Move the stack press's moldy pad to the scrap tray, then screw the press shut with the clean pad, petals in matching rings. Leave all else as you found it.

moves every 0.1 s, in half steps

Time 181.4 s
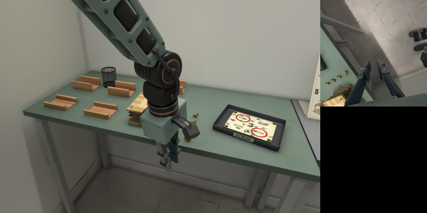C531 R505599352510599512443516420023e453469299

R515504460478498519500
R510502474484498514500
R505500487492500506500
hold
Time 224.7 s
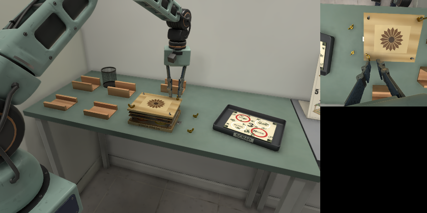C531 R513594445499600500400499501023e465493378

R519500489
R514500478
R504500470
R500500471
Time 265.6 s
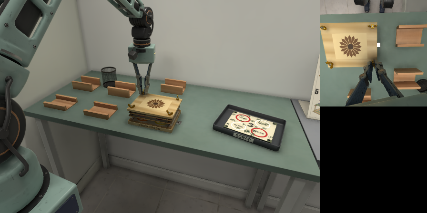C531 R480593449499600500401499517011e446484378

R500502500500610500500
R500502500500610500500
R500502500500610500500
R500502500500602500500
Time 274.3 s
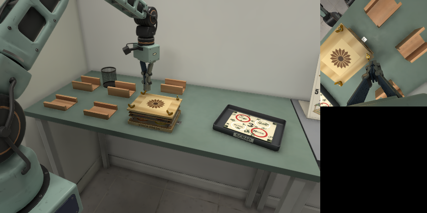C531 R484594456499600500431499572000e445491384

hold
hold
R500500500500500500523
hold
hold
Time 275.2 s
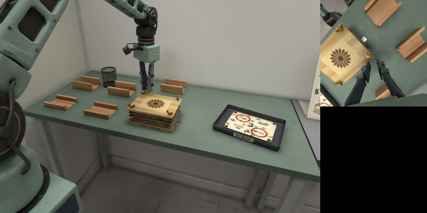C531 R484594456499600500431499572023e445491384

R506500484500516500500
R500498476500522500500
R487498475500524500500e476480491
R478500479500524500500
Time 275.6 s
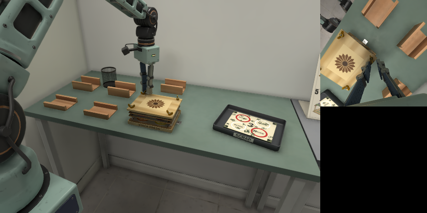C531 R484594452499600500440499580023e443488382

R479502483500524500500
R489500490500520500500
R495498493
R499500498
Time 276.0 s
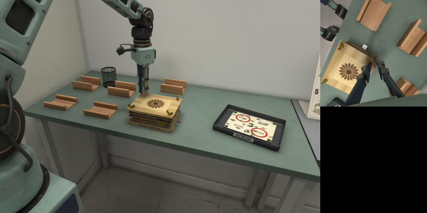C531 R480594449499600501453499588023e440485381

hold
R500500500500500500477
R500500500
hold
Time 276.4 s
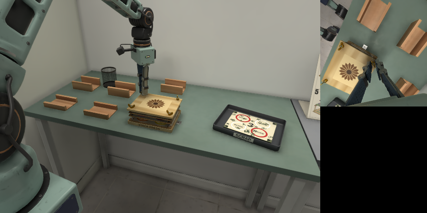C531 R480594449499600501453499588015e440485381

hold
hold
hold
R500500500500522500500
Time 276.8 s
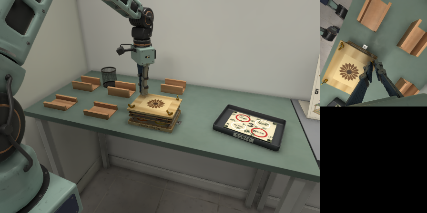C531 R480594449499600501453499588010e440485381

R500500500500560500500
R500500500500586500500
R498500501498594501500
R498500501498598501500
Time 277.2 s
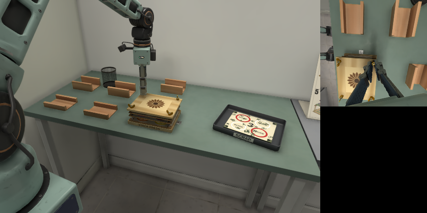C531 R481594449499600500508500600010e436487383

R498500501499598498500
R500500500499576498500
R500500500500536500500
hold
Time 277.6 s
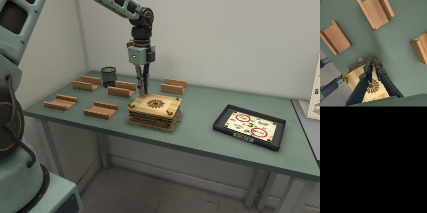C531 R480594449499600500557501582010e433489384

hold
R500500500500518500500
R500500500500532500500
R500500500500526500500
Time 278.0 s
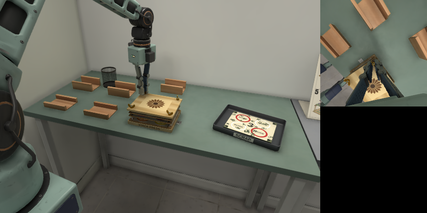C531 R480594449499600500565500576011e432489385

hold
hold
R500500500500508500511
hold
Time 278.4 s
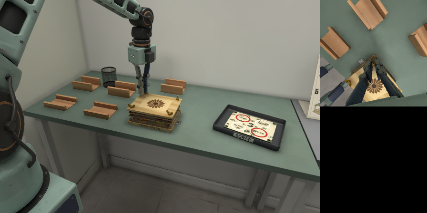C531 R480594449499600500567501574013e432489385

hold
hold
R500498500
R500480500
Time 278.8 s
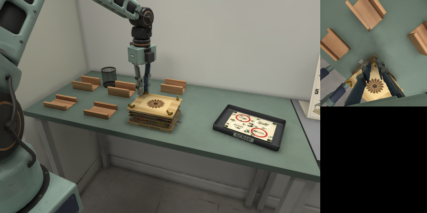C531 R480594449499600500569501572023e432489385

R499456498500500500540
R495430489500500500540
R490414476500500500540
R484412459500500500540e476448450
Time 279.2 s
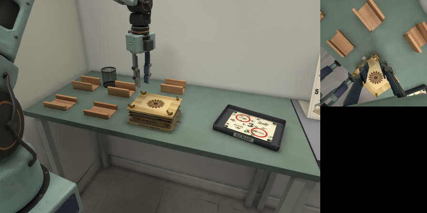C531 R479580446499600500569500572044e430482379

R479420443500500500540
R478432446498500501532
R482444455
R489464470
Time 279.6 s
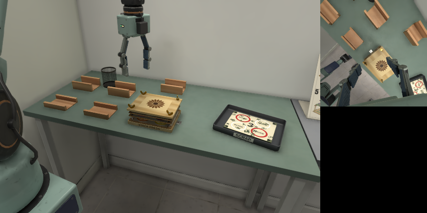C531 R476566436499600501569500572090e425471367

R491478480
R498490490
hold
hold
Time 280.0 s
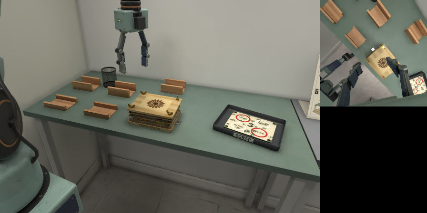C531 R474562432499600500569500572090e425469364

hold
R498500501
hold
hold
R499500503
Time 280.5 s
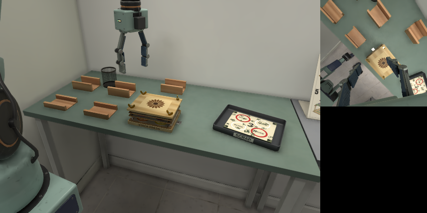C531 R474562433499600500569501572090e425469364

hold
hold
hold
hold
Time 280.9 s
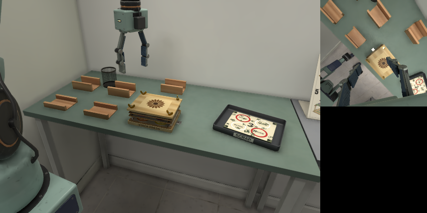C531 R474562433499600500569501572090e425469364

hold
hold
hold
hold
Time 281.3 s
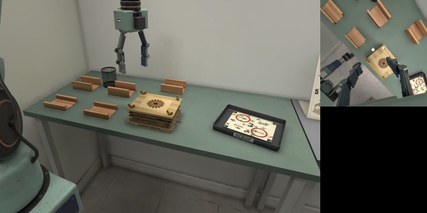C531 R474562433499600500569501572090e425469364

done
